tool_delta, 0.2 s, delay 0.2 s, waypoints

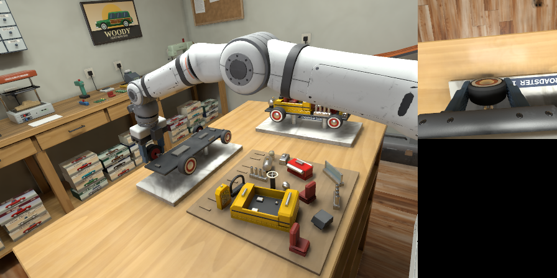R -246 373 716, -14 99 10, 63 0 78, 59. Camera 451, -7 43 90, 99 15 0

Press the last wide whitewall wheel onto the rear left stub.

R495499499501500499490
